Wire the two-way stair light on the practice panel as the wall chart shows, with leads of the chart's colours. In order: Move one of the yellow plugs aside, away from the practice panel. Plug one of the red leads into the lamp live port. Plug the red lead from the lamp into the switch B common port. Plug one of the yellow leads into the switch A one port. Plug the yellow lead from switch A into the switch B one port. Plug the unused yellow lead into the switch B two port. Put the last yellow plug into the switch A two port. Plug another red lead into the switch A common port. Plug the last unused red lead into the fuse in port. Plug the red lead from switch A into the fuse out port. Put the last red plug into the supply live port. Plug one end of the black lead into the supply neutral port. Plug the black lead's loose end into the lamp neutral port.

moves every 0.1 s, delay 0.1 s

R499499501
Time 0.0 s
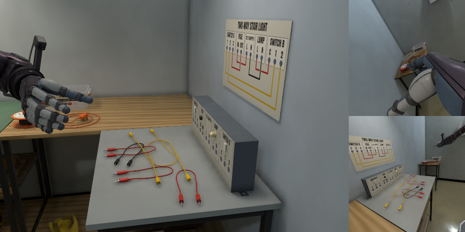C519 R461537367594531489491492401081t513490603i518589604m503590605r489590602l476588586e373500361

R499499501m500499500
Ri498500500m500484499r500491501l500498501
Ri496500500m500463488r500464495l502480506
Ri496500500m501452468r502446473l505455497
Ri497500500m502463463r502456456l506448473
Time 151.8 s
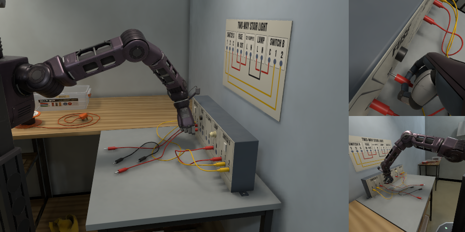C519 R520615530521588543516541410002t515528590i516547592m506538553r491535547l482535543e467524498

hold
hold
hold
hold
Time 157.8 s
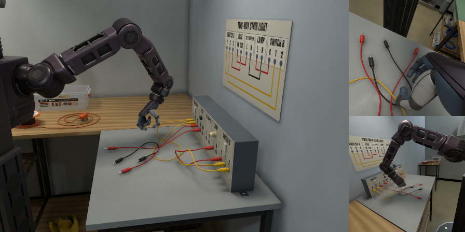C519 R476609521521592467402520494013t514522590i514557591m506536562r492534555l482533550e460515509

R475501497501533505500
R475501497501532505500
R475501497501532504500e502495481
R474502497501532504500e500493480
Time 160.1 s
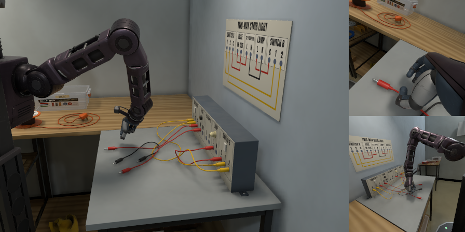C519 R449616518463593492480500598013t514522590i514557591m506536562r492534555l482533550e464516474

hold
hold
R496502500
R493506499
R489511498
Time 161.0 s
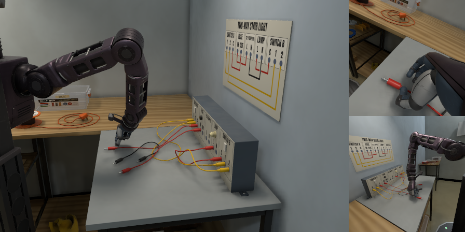C519 R442625517463593492480500598013t514522590i514557591m506536562r492534555l482533550e468525471

R492513499t500505500i500495500
R496508500501500499500
R498505500
Ri501495500
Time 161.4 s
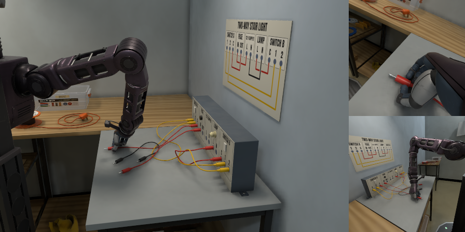C519 R440629516463593493480500598007t514525590i515553592m506536562r492534555l482533550e469529470

Rt500501500i501495500
Rt500501500i501495500
Rt500498500i500499500
Rt501505497i501495497m500500499r500500499l500500499
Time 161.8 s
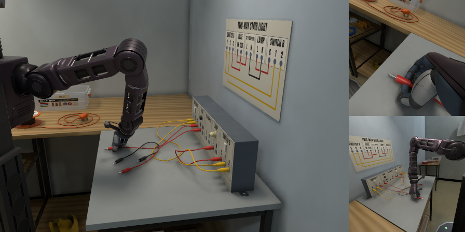C519 R440629516464593493480500598004t514526591i516549592m506536562r492534555l482533550e469530469

Rt502513493i502489492m500500497r500500497l500500498
R500498500t502517491i503486490l501500498
R499495500m500500497l501501498
R499491500t502517492i502485491m500500497r500500498l501501498
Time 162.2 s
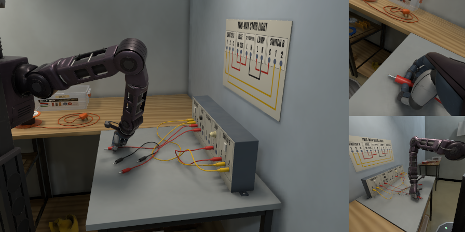C519 R440629516464593493480500598002t515528589i516548591m506536559r492534553l482533548e469530469

R499488501r500500498
R499485501m500500497r500500498l500500498
R499484501r500500498l500500498
R499485500
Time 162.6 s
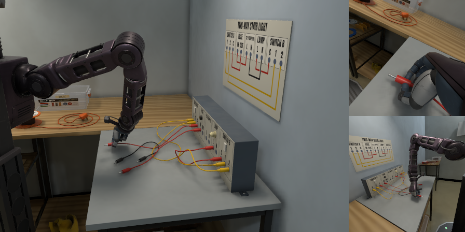C519 R440624516464593493480500598002t514528590i516548592m506536556r492534551l482533546e467525470

R499489500m500500498r500500498l500500498
R499494500
hold
Rm500501499r500501499l500501499
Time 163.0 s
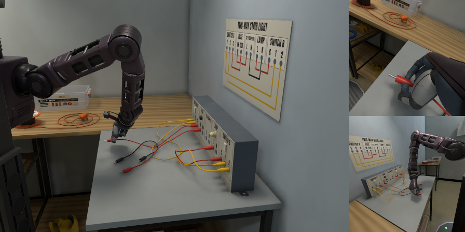C519 R440620516464593493480500598002t514528590i516548592m506536554r492533549l482533544e465520470

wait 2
R499496501
R500492501500499500500r500501499l500501500
R502488501499497500500
R505485501499493500500
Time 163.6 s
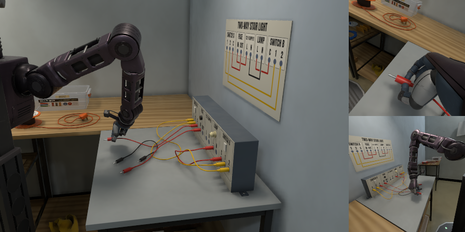C519 R440618516464593493479499598002t514528590i516548592m506537553r492535548l482535543e465519470

R510482501498487500500
R515480502498482499500
R519481502497476499500
R522485502496472498500
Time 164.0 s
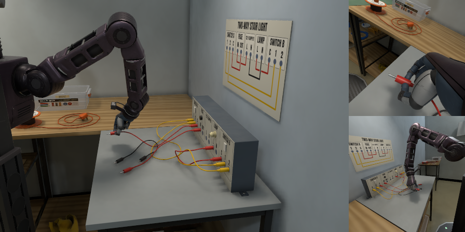C519 R445611516466593485463502593002t514528590i516548592m506537553r492535547l482535543e461510479

R525488502496468498500
R526489502497468497500
R526491502497467497500
R525493502498468496500
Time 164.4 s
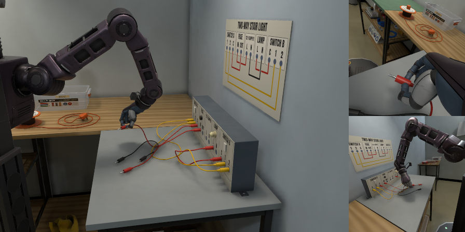C519 R457605517482593467424508564002t514528590i516548592m506537553r492535547l482535543e459508495

R526494501498467496500
R526494501498467496500
R525495500499467496500
R524496501500468496500e496502518
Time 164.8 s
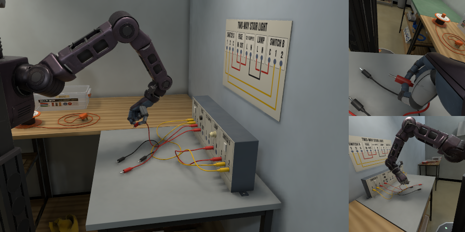C519 R468603517504592461404514522002t514528590i516548592m506537553r492535547l482535543e459510503

R525497500500467495500
R525498500500468495500
R525498500501468495500
R526498500502467496500
